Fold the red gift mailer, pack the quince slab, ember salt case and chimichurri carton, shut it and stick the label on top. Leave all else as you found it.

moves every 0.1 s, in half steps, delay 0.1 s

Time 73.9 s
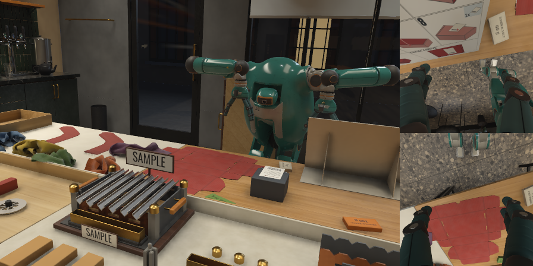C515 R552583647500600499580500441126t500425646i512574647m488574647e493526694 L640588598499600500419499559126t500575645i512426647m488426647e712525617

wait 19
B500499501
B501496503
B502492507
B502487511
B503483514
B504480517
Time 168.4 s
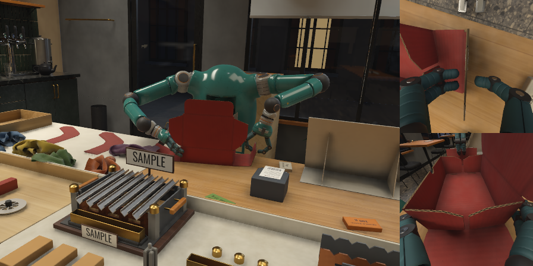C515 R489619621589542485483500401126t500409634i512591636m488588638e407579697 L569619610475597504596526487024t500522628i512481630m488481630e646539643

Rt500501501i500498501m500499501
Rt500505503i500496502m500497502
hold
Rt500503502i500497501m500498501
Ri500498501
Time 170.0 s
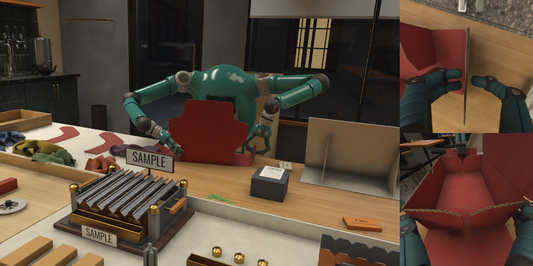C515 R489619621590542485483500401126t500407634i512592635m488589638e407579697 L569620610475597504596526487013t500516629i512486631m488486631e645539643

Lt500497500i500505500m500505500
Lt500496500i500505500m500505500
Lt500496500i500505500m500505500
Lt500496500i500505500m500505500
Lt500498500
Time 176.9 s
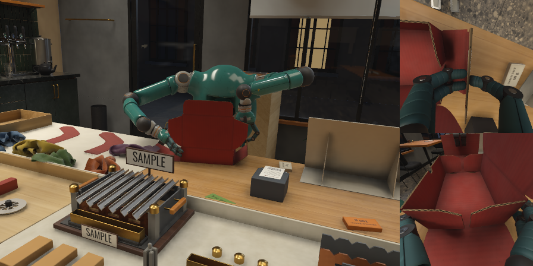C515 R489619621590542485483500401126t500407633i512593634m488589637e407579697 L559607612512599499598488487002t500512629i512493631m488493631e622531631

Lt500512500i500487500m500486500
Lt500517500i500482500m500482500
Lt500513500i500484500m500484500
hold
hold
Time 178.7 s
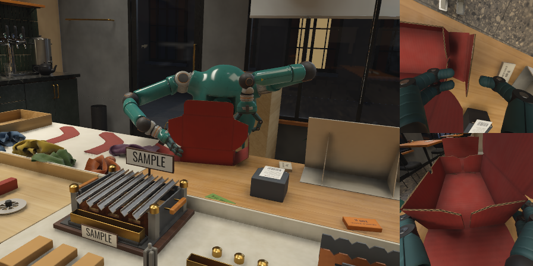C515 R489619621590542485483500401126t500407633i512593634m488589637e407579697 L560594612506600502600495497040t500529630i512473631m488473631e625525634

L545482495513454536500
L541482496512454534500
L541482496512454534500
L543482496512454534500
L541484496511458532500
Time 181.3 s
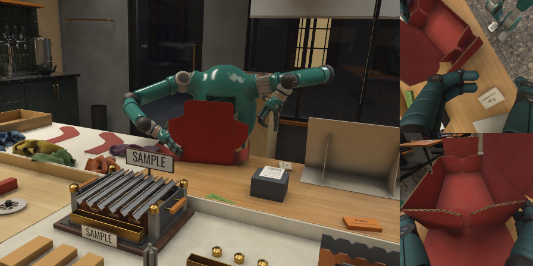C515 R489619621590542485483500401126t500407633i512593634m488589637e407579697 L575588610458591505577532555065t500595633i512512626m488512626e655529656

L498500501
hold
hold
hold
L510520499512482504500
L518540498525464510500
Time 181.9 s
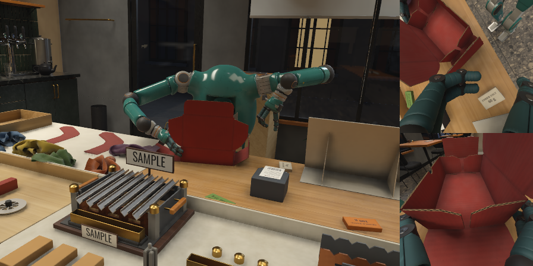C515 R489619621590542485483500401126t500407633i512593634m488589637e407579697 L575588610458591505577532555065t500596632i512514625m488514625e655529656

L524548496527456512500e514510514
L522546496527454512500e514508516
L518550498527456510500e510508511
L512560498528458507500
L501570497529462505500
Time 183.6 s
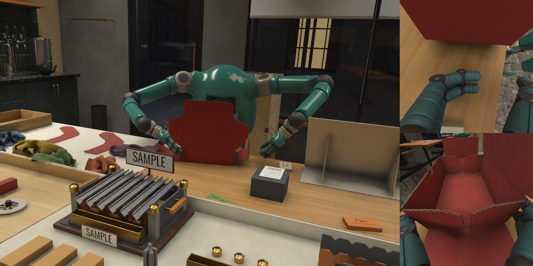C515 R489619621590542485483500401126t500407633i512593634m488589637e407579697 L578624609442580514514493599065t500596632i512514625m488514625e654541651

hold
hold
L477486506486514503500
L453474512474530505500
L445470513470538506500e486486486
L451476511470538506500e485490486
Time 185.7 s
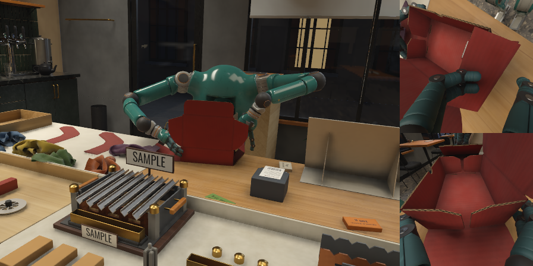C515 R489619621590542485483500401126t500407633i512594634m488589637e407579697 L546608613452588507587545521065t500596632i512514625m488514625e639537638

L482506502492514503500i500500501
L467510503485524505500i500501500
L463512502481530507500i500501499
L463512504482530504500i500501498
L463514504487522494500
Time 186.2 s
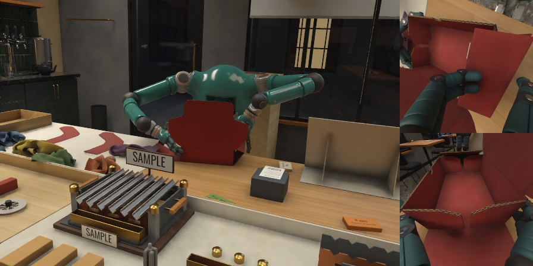C515 R489619621590542485483500401126t500407633i512594634m488589637e407579697 L540610613451587507587549503064t500596632i512515625m488514624e636539636

L465516502490514482500i500499499m500500501
L466518501492506471500t500498502i500499501e423480468
L469520502494502466500m500500502e413476469
L469520502496500463500t500496503
L473522503496498465500t500496503
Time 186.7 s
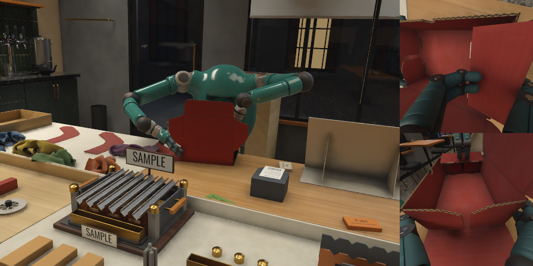C515 R489619621590542485483499401126t500407633i512594634m488590637e407579697 L531614614468595504594532488065t500596632i512514624m488514625e619536628

L484514502496498478500t500496503
hold
hold
hold
hold
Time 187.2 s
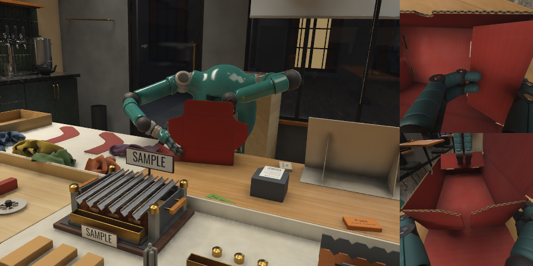C515 R489619621590542485483500401126t500407633i512594634m488590637e407579697 L528617614485599502598515488063t500594633i512514624m488514626e606535625

Rt500503502i500498501m500496502 L506514500500500494500t500502498m500500498
Rt500509506i500493504m500491505 L515526499498500484500m500500496
Rt500517509i500487507m500484507 L518532498499500479500t500503497m500500496
Rt500523511i500482509m500479509 L518530498497500480500t500501499
Rm500480508 L514526493487498481500t500499501m500500501
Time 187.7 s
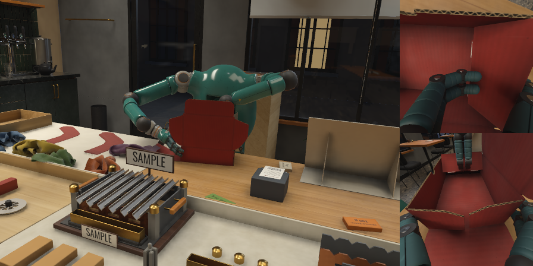C515 R489619621590542485483499401126t500412637i512588637m488586639e407579697 L531622614497600501599503488066t500597630i512515624m488514622e602535625

Rt500518508m500480508 L510522486474498481500t500496504i500499502m500500502
Rm500479508 L509518482471498483500e460484501
L510520480471496483500
Rm500478509 L509520478469496483500i500501500m500500501
L508518476469496483500t500494504
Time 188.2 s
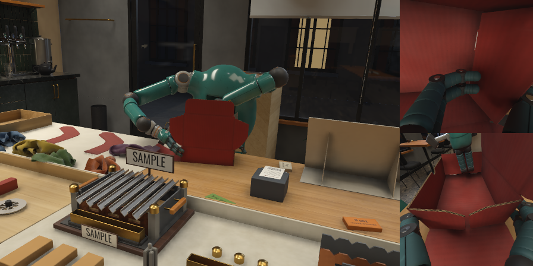C515 R489619621589542484483499401126t500414637i512587637m488586639e407579697 L534625610516596477598482493066t500597631i512514625m488514624e591533625

L510518473469494485500t500492505
L512518473469492485500t500490506i500502500
Rt500516507m500476509 L514516474471492483500t500489507i500502501
L514518474471490483500t500489508i500503503
L517518475471488483500
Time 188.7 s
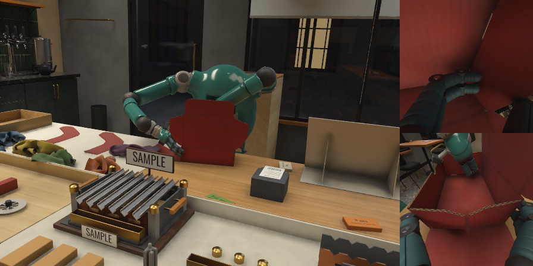C515 R489619621589542484482499402126t500414638i512588637m488586639e407579697 L536626604534582454593465507061t500592634i512514623m488514625e578533626

L520518478473486482500e446524510
Rt500515506m500475509 L524524479466482476500t500508495i500501499
L526522484466484476500t500512491i500500499
Rt500514506m500474509 L522518490478490486500t500512491
Lt500505496i500499504
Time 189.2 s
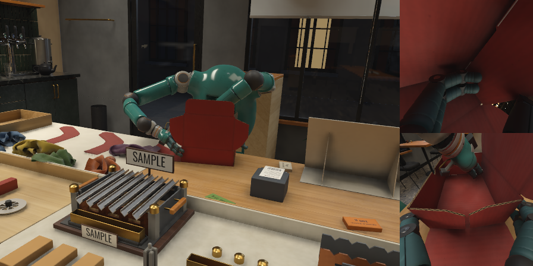C515 R490619620589541483482499402126t500414637i512587637m488586639e407579697 L538625600553564444584453526069t500600629i512515620m488514625e564537629

Lt500496503i500499505
Lt500487510
Rm500474510 L514512497494498500500
L515512495493496498500
L515514495492494494500t500492506
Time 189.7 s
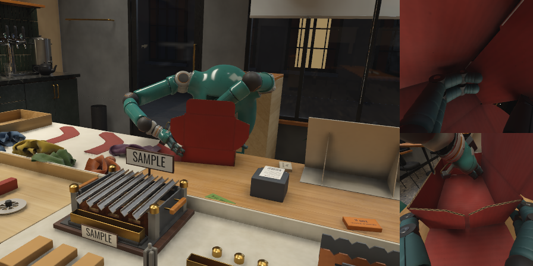C515 R490619620589542484482499402126t500414637i512587637m488585639e407579697 L539625600555561443583452529065t500597631i512515620m488514625e562539630

Rt500513507m500472510 L516514492491492493500t500488508i500500504m500501500
L518514490491492493500t500487509i500501504
L518514490488492491500t500487509m500502500
L518516490488492491500t500488508i500502503m500503500
Lt500488508i500503502
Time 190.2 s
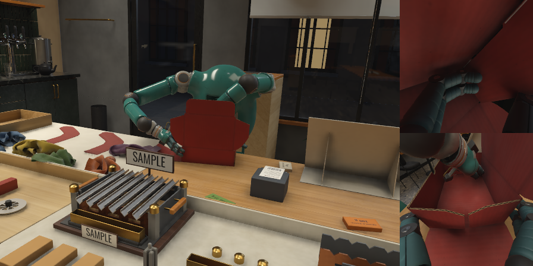C515 R490619620589542484482499402126t500412637i512587638m488585640e407579697 L540625599563553444577447536062t500593634i512515621m488513625e558542631

hold
Rt500513506i500489505m500472509 L514516493
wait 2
L511512494
L505508496
L501508497498500505500
Rt500513506i500490505m500471510 L500508500501504508500
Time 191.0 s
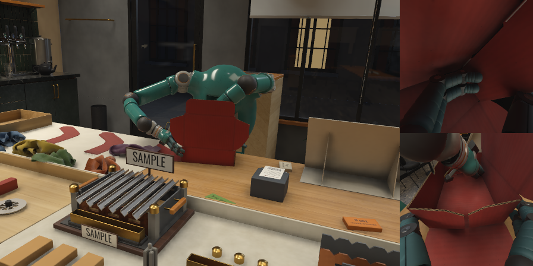C515 R490619620589542484482499402126t500412637i512586638m488584640e407579697 L540624599565552444576446537059t500591636i512515622m488514625e557543632

L501508502507510514500t500507495i500497505m500499499
L501510504512516521500t500510492i500496506
L502510506514518523500t500511491i500495507
L505506509517518524500i500495507
L505504509517518524500t500499501e561466487
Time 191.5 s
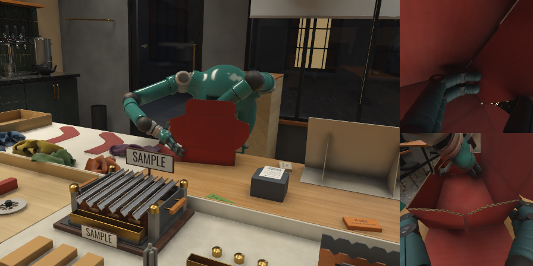C515 R490619620589542483482499402126t500411636i512586638m488584640e407579697 L538625600549566443587455522070t500600628i512513626m488514624e565538629

L507502508516518522500t500492506i500498503
Ri500493504 L506502506511512513500
L505504502t500497503i500505495
Lt500498502i500507491
Lt500497503i500509490
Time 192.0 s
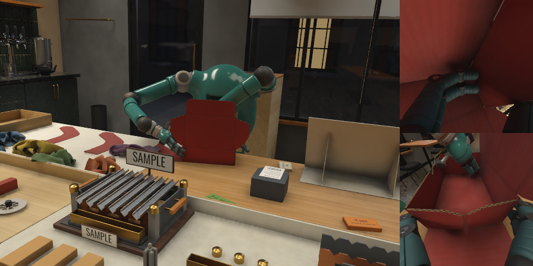C515 R490619621589542484483500401126t500410635i512585639m488582641e407579697 L538625602535576445593465510066t500596632i512511628m488514624e575532627

Lt500495504i500510489m500496506
Li500509491
Ri500494502 Li500508494m500496506
Lt500498502i500507498m500497505
Lt500499501i500505501m500498503
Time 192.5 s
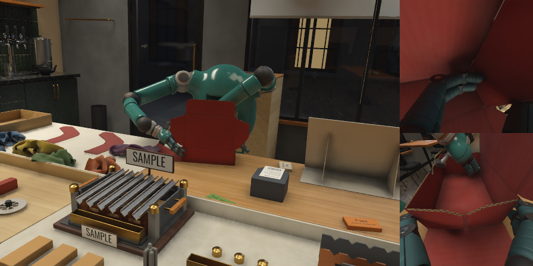C515 R490619621590542484483500401126t500410635i512585639m488582641e407579697 L538625602534576445593465510063t500594634i512516621m488510630e575532627

Lt500499500i500503502
Lt500500499i500500504
hold
Lt500502499i500494504
Rt500516508i500496502m500472508 Lt500501500i500491506
Lt500499501i500491506
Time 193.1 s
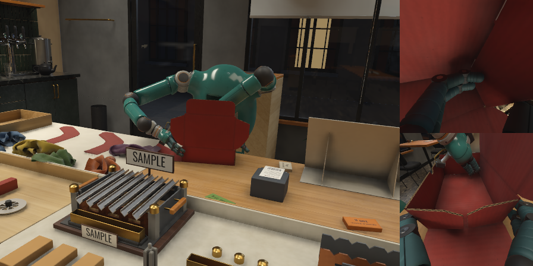C515 R490619621590542484483500401126t500410635i512585639m488582641e407579697 L538625602534576445593465510065t500595632i512517622m488508633e575532627

Lt500497502i500491505
Lt500497502i500496503
L504504499501500502500t500498502i500503500
Lt500502499i500507496
L505506502i500510493
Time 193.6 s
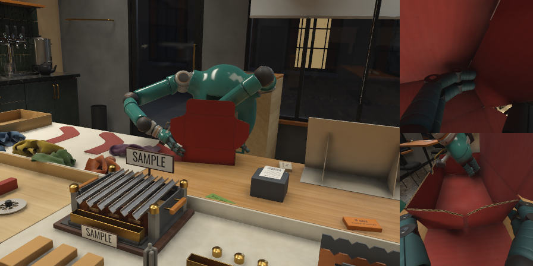C515 R490619621590542484483500401126t500410635i512585639m488582641e407579697 L538625602534576445593465510069t500594633i512507629m488508633e575532627

L508508504501500504500t500502498i500510491
L512510504i500510491
L515512505t500499500i500510490
Ri500497502 L515512505501500504500t500496502i500510491
L515512505501498504500t500493504i500509492
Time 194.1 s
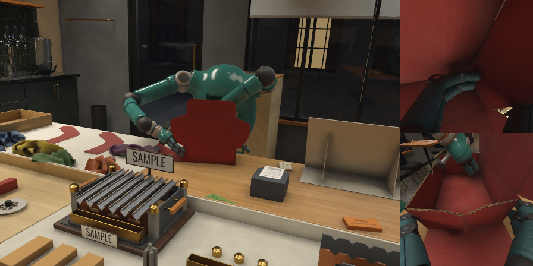C515 R490619621590542485484499401126t500410635i512585639m488582641e407579697 L539626603533577446594466509069t500597631i512514624m488508633e576532627

L518514504
L522516501
L523518498t500502500i500499502
L525518498t500499502i500498503
Rt500517508i500498501m500472509 L525518498499500503500t500496504i500498505
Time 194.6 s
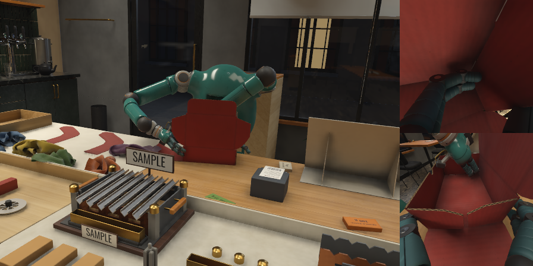C515 R490619621590541485484499401126t500410635i512585639m488582641e407579697 L540626603533578446594467510065t500594632i512514623m488508633e578532626

Lt500495505i500500504
Lt500496504i500504502
Lt500498502i500506500
hold
L516518497498502501500
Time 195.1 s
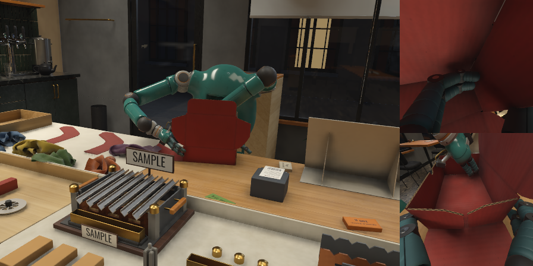C515 R490619621590541485484499401126t500411636i512585639m488583641e407579697 L541626603533578447594467511066t500593635i512512624m488508633e578532626

L516518497496496495500
L516516497492490490500
Ri500498501m500470509 L513514495489488487500
L509512497489488487500
L508512497491492493500
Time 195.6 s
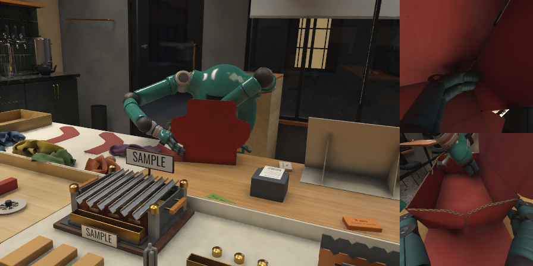C515 R490619621590542485484499401126t500411636i512586639m488583641e407579697 L541626603541574447591462517066t500594634i512512624m488508633e574534627

hold
L508512499495498498500
hold
hold
L508514497491494493500
L508514497486488486500
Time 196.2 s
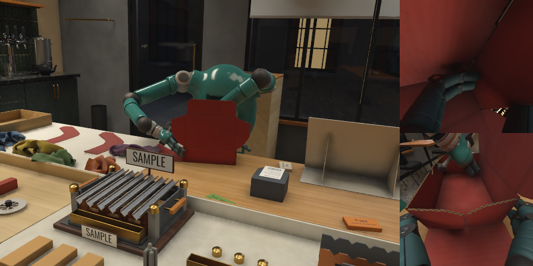C515 R490619621590542485484499401126t500411636i512586638m488583641e407579697 L542626603544572446589460520067t500595634i512512625m488508633e572535627

L508514497484486484500t500501499i500502499
L508516497485486486500t500500499i500503499
L508516499488490489500t500498501m500501500
Lt500493504m500502500
Lt500488508m500503500
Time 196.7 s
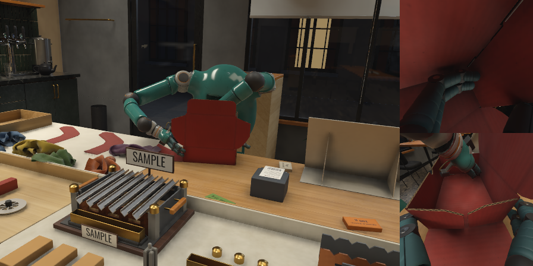C515 R490619621590542485484499401126t500411636i512586638m488583641e407579697 L542626602556562445583452530071t500598630i512513625m488507633e565539629

Rt500517508i500499500 Lt500486510i500503499m500504500
Lm500505499
L508516499492492494500
L508518497488486489500
L509518497485484486500t500504498m500503497
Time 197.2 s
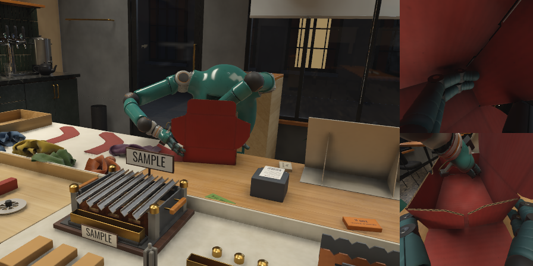C515 R490619621590542485484499401126t500412636i512586638m488583641e407579697 L542626603557561445582451531066t500592635i512512626m488506635e564539629

L509518497485484486500
hold
L508516499490492497500t500495504i500502499
Rt500515507i500495503m500471508 Lt500489508m500501499
Rt500518507i500481509m500497501 Lt500484511i500501500
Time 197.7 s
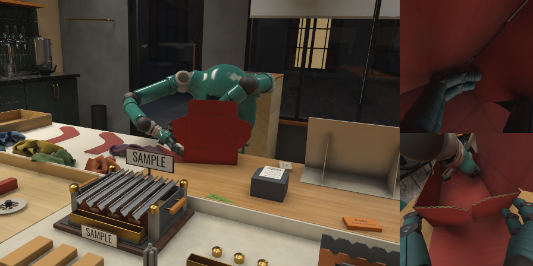C515 R489619621589542484483499401126t500422641i512586638m488565648e407579697 L543626602567552447574446540071t500600629i512515625m488509632e559544631

Rt500510505i500487507m500509499
Rt500505504i500492505m500513499
Rt500505503i500493505m500504500
Rt500506501i500493503m500498499
Rt500505500i500495502m500497499
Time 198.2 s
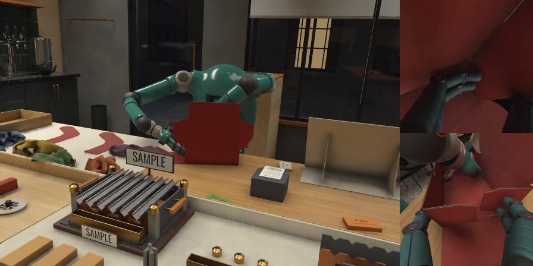C515 R489619621590542485484500401123t500430647i512573646m488567649e407579697 L543625602568551447573446541063t500592635i512515625m488509632e558544631

Rt500502500i500498501m500500499 Lt500504497
Lt500505497
Rt500500499i500500499m500502499 Lt500505497
Rt500500499i500501499 Lt500499501
Lt500493505
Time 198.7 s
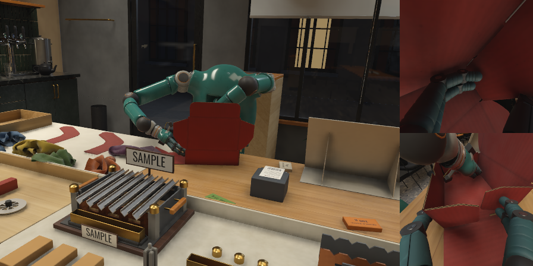C515 R489619621590542485483500401117t500433646i512568648m488564648e407579697 L543626602568551447573446541070t500600629i512516624m488509632e558544631

Ri500500499 Lt500488508
R497500499 Lt500485510
R487500494t500493497i500507497m500508497 Lt500485510
R473498490t500477489i500523490m500524490
R466498487t500470483i500531484m500534483
R465498485t500473483i500526485m500528485
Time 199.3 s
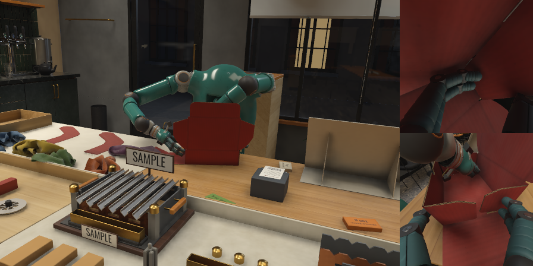C515 R487619620590542485483500401126t500424643i512576644m488573644e407579697 L543625602568551447573445541061t500590635i512515625m488509632e558544631

R467500484t500485488m500517489
R469500483i500506495
R474498486
R481498490
R489500493
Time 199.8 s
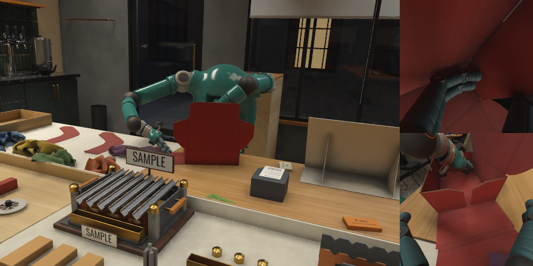C515 R478618616590542485483500401126t500399626i512602629m488602629e407579697 L543625602568551447573445541061t500590636i512515625m488509632e558544631

hold
hold
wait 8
R499502496
hold
hold
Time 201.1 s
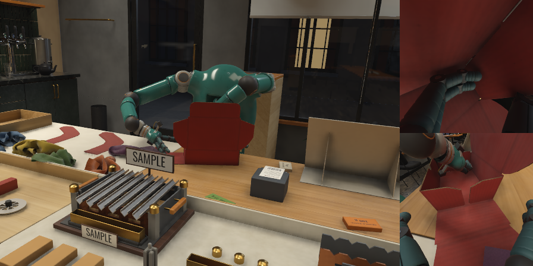C515 R476618616590542485483500401126t500399626i512602628m488602629e407579696 L543625602568551447573446541061t500590636i512515625m488509632e558544631

R501502497
hold
R503502497500498500500
R526504491500482500500e518504462
R549506483500466500500 Le492504503
R541504484500472500500
R516502492
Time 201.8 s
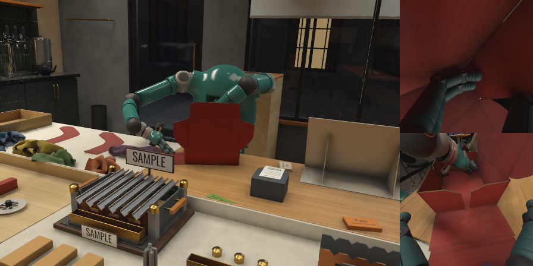C515 R482619614591542496496500400126t500399626i512603628m488602628e412580688 L543625602568551447573445541060t500590636i512515625m488509632e558544631

hold
hold
R515502499
R532504501
R539504501
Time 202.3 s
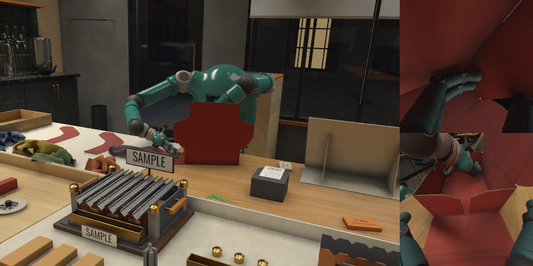C515 R485619613591542501501499400126t500399626i512603628m488602628e414581685 L543625602568551447573445541060t500590636i512515625m488509632e557543632

R534504501
R522502501
R508502499
hold
hold
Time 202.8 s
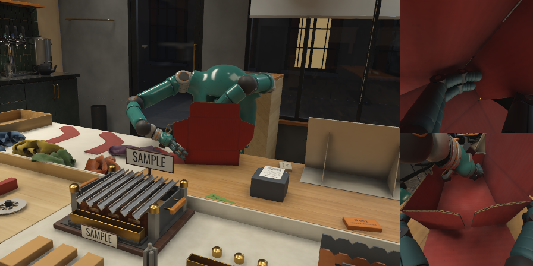C515 R492620614591542501501500400126t500399626i512602628m488602628e415582684 L543625602568551447573446541060t500590636i512515625m488509632e557543631

Rt500504503i500495503m500495503
Rt500511510i500486508m500487508
Rt500511510i500487508m500487508
Rt500511509i500503498m500488508
Rt500502501i500499501m500501500
Rt500509505i500490506m500496503
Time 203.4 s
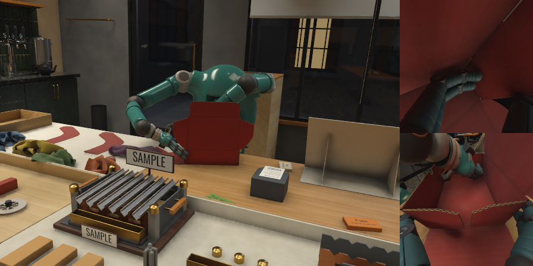C515 R492619614591542501501500400126t500405633i512595633m488590636e415582684 L543625602568551447573446541060t500590636i512515625m488509632e557543631

Rt500516508i500480511m500487506
Rt500519509i500480511m500484508
Rt500520510i500480509m500482507
Rt500518509i500485507m500483507 Lt500507496
Rt500517508 Lt500509494
